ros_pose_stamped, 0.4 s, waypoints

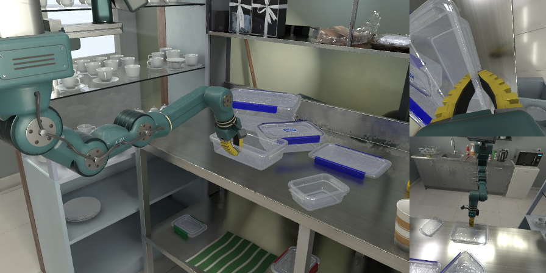R 662 -30 74, 40 -1 -91, -91 1 -40, 1. Base. Camera -261 -746 612, 67 63 -38, 69 -73 0
pose: {position: {x: 0.6618, y: -0.0299, z: 0.0740}, orientation: {x: -0.687, y: 0.697, z: -0.148, w: 0.144}}
gripper: {position: 0.0006}
base: {forward: 0.0000, left: 0.0000, turn_left: 0.000}

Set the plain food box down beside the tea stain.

pose: {position: {x: 0.6467, y: 0.1117, z: 0.0743}, orientation: {x: -0.690, y: 0.700, z: -0.135, w: 0.127}}
gripper: {position: 0.0000}
